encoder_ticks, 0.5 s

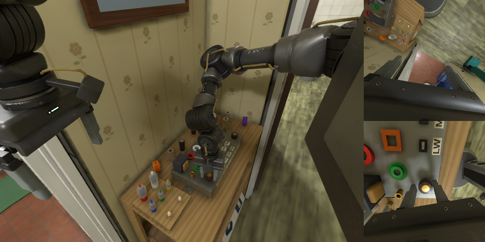R joints 75 37 -119 117 -60 -28 79, 363 -254 69, 0 0 -100, -100 4 0, 41. L joints 121 3 -111 78 -78 34 163, 558 62 453, 0 0 -100, 0 100 0, 110. Torso joints 875. Base. Camera 308 203 671, 26 -78 -58, -96 -28 -6
2903,2464,690,3384,1367,1732,2942,41,3429,2082,782,2940,1162,2440,3905,110,875,0,0,2048

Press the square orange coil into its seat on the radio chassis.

2969,2496,707,3434,1349,1784,3029,41,3426,2083,783,2942,1164,2437,3907,110,878,0,0,2048
